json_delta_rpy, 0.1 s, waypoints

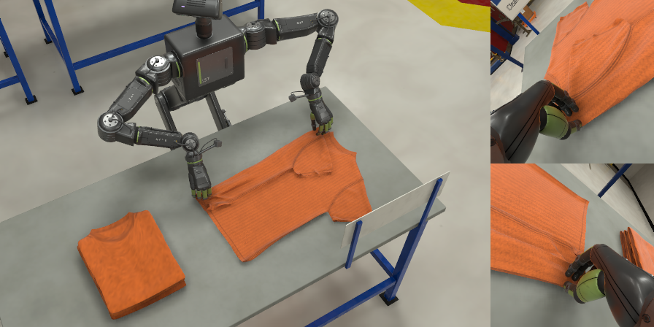R 462 -252 19, -4 2 -100, 98 -19 -4, 7, tips 15 36 124, 21 58 125, 4 57 125, -13 53 122, -28 55 109. L 410 310 20, -5 -1 -100, -100 -5 6, 13, tips 15 -32 125, 21 -61 126, 4 -61 125, -13 -61 121, -27 -63 110. Base. Camera 1654 -742 1721, -56 31 -77, 50 86 -1

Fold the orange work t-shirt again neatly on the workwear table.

{"right": {"position": {"x": -9.1, "y": 2.3, "z": -0.9}, "rotation": {"roll": 0.3, "pitch": 0.2, "yaw": 1.7}, "thumb": {"thumb_x": 0.3, "thumb_y": 0.6, "thumb_z": -0.2}, "index": {"index_x": 0.0, "index_y": -0.6, "index_z": -0.1}, "middle": {"middle_x": 0.0, "middle_y": 0.8, "middle_z": 0.2}, "ring": {"ring_x": 0.0, "ring_y": 0.4, "ring_z": -0.1}, "little": {"little_x": 0.1, "little_y": 0.5, "little_z": 0.0}}, "left": {"position": {"x": -0.6, "y": 4.1, "z": -0.1}, "rotation": {"roll": 0.0, "pitch": 0.0, "yaw": -0.2}, "grip": 0.15, "thumb": {"thumb_x": -0.1, "thumb_y": -0.1, "thumb_z": 0.0}, "index": {"index_x": 0.0, "index_y": -0.1, "index_z": 0.1}, "middle": {"middle_x": 0.0, "middle_y": -0.1, "middle_z": 0.0}, "ring": {"ring_x": 0.0, "ring_y": -0.1, "ring_z": 0.0}, "little": {"little_x": 0.1, "little_y": -0.1, "little_z": 0.0}}}
